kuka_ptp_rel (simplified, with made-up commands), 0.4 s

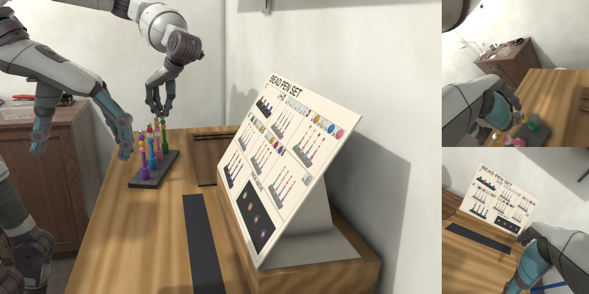R joints 67 85 -75 136 -136 60 -118, 488 -349 289, 0 0 -100, 100 0 0, 119, tips 21 -14 152, 30 130 154, 6 130 155. L joints 85 48 -101 103 96 -105 -149, 503 276 176, 0 0 -100, 90 -44 0, 3, tips 23 -48 153, 34 -74 155, 9 -68 153. Torso joints 567. Base. Camera 720 -845 482, -1 93 -37, 100 1 -1

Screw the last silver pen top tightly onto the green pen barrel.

R: PTP_REL {A1 0.04, A2 0.03, A3 0.04, A4 0.06, A5 0.01, A6 0.03, A7 0.01}
L: PTP_REL {A1 -0.20, A2 0.71, A3 0.69, A4 -1.80, A5 4.22, A6 2.08, A7 6.12}
L: GRIP(16.8)
L: SET_thumb({thumb_x -0.6, thumb_y 8.6, thumb_z 0.2})
L: SET_index({index_x -0.5, index_y -8.3, index_z -0.5})
L: SET_middle({middle_x 0.0, middle_y -10.1, middle_z 0.0})
